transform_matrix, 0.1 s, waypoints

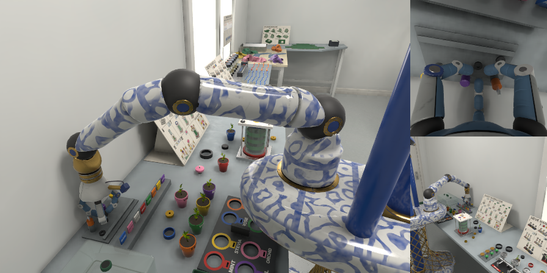R 598 270 30, 0 1 -100, 14 99 1, 23, tips 0 -19 133, 17 10 132, -17 10 132. Base. Camera 60 607 602, 40 -78 -48, -89 -45 -2
matrix: -0.991 0.137 -0.005 0.598 0.137 0.991 0.008 0.270 0.006 0.007 -1.000 0.030; gripper: 0.023; thumb: 0.000 -0.019 0.133; index: 0.017 0.010 0.132; middle: -0.017 0.010 0.132
base: 0.000 0.000 0.000

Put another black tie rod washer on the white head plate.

matrix: -0.990 0.144 -0.007 0.598 0.144 0.989 0.018 0.270 0.009 0.017 -1.000 0.017; gripper: 0.024; index: 0.017 0.010 0.133; middle: -0.018 0.011 0.132
base: 0.000 0.001 0.000
